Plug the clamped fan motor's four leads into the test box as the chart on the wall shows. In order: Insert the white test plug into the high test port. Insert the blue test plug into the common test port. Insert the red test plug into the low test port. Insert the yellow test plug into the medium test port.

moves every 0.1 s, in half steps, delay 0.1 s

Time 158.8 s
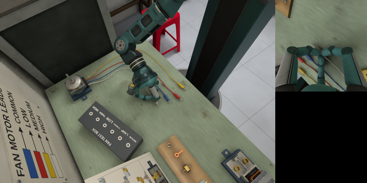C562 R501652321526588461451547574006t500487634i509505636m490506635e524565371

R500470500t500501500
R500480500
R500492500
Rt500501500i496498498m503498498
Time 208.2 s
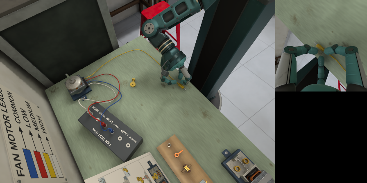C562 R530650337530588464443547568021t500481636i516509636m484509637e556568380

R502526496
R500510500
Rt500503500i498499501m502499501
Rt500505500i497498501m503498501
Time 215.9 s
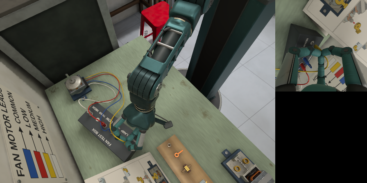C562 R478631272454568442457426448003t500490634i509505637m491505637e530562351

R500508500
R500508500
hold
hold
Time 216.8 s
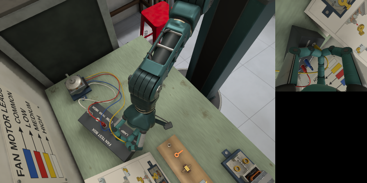C562 R478633272454567442458426448002t500492633i509505636m491505636e530562350

R503516505i486492489
R502520503
R501522504
R499520503
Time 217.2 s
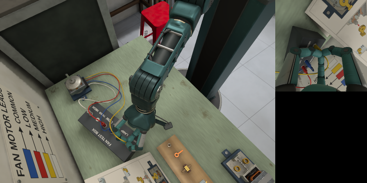C562 R478634272454567442458426448001t500493633i509505636m491505636e530562350

R504518507
R507518510
hold
R506518508
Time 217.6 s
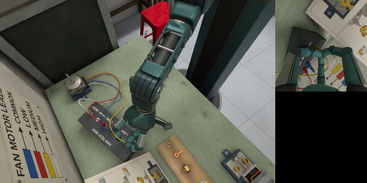C562 R478635272453566441458425449001t500494632i509505636m491505636e530562350

R504518507
hold
hold
R502512503
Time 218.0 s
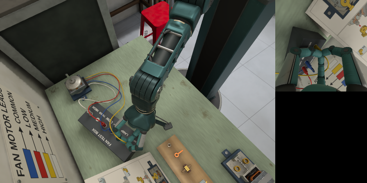C562 R478635272454566441458425449001t500494632i509505636m491505636e530562350

R501506502
R500502500
R500498500
hold
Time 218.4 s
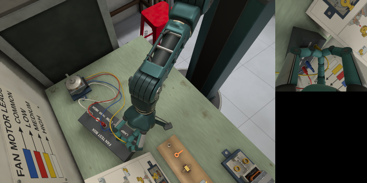C562 R478635272454567442457426448001t500493633i509505637m491505636e530562350

R500498500t500504497
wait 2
Rt500503498i487493490m513493490
R500500500t500497501i495497495m505497495
Rt500491503i504502499m496502499
R501500502t500489504i507504500m493504500
R501500502t500490503i508505500m492505500
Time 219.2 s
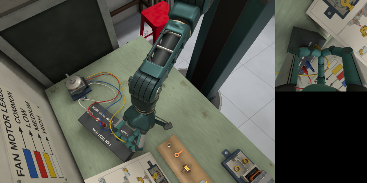C562 R478635272454567442457426448006t500489634i510506636m490506636e530562350

R501502502
Rt500498500i502501500m498501500
hold
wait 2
R513488516497500502500t500494500i505503500m495503500
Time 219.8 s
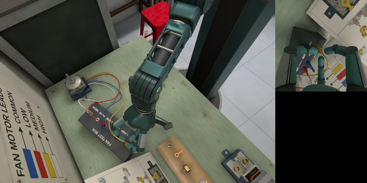C562 R478635272454567442457426448020t500482636i516509636m484509636e530562350

R525472534493500504500t500486500i510506500m490506500
R540454553t500488501i510506500m490506500
R549440563t500493500
R554436567502500499500t500499500
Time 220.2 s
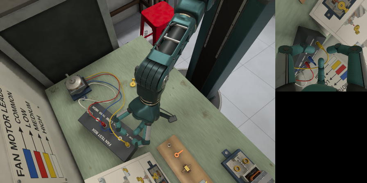C562 R483629278453565440459424450039t500470637i524514636m476514636e536566359

R553438568505502497500
R549442563505502497500
R546448558503500498500
R537458548
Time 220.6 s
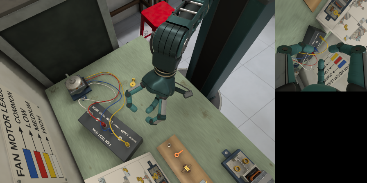C562 R494616292454567442457426448045t500469636i527515636m473515636e545568374

R526470536
R515484519
hold
hold
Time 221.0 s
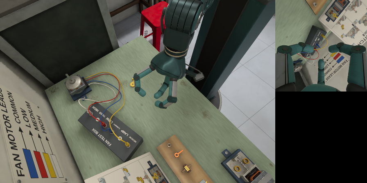C562 R500610300454568443457427448045t500469636i527515636m473515636e549569381

hold
hold
hold
hold
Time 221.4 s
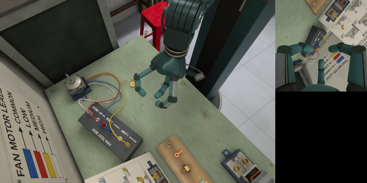C562 R500610300454568443457427448045t500469636i527515636m473515636e549569381

hold
hold
R500500500
hold
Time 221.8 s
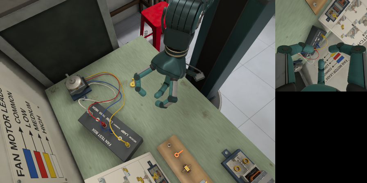C562 R500610300454568443457427448045t500469636i527515636m473515636e549569381

hold
hold
hold
hold
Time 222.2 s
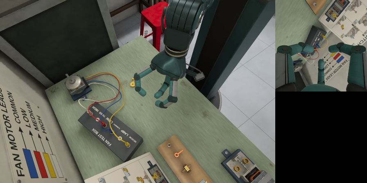C562 R500610300454568443457427448045t500469636i527515636m473515636e549569381

done
